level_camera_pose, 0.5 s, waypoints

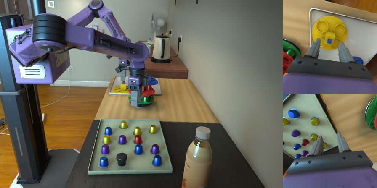R -9 379 827, 0 100 1, 26 -1 96, 42. L -98 403 1228, 0 100 0, -1 0 100, 56. Base. Camera 490, 1 38 92, 100 -3 0
R498595457500600501526499596042 L476601557500600500499500600056 B500500500

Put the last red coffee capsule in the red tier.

R501608419500600499555500583042
